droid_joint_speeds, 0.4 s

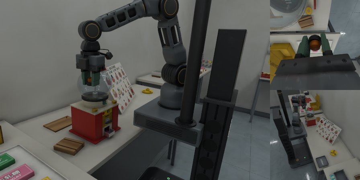R joints -61 15 101 0 65 -36, 268 379 291, 0 -1 -100, -99 -14 0, 31. Torso joints 475. Base. Camera -221 855 464, 50 -82 -29, -85 -53 5

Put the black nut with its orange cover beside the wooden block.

[-0.16, 0.30, 0.09, 0.00, -0.41, 0.87, 1.00, 0.000, 0.000, 0.000, 0.000]
